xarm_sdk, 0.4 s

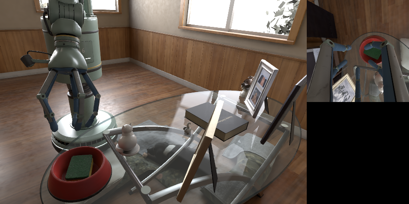R 742 -231 732, 39 -20 -90, -37 86 -35, 73, tips 0 -43 192, 41 -13 191, 25 34 191, -25 34 191, -41 -13 192. Camera 1206 -314 1013, -72 54 -44, 59 81 4
arm.set_servo_cartesian([741.9, -231.0, 732.1, -158.6, 14.8, -150.7])
arm.set_gripper_position(338)
arm.move_thumb(0.0, -42.8, 191.6)
arm.move_index(40.5, -13.2, 191.3)
arm.move_middle(24.8, 34.2, 191.0)
arm.move_ring(-24.9, 34.3, 191.2)
arm.move_little(-40.5, -13.2, 191.5)

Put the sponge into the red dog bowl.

finish()
